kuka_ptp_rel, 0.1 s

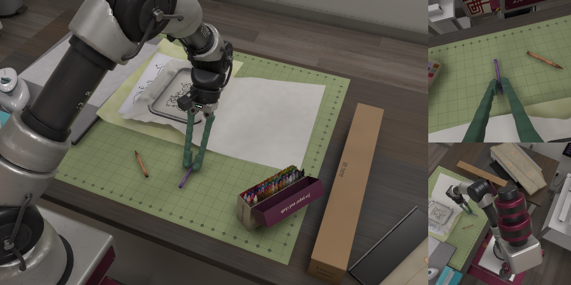R joints 30 42 17 103 -19 64 -2, 419 -161 21, -46 0 -89, 0 100 0, 6. Torso joints 212. Camera -180 -476 808, 63 27 -73, 39 -92 0

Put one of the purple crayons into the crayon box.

PTP_REL {A1 1.50, A2 -1.52, A3 0.69, A4 0.84, A5 0.41, A6 -1.04, A7 -1.78}
GRIP(6.5)
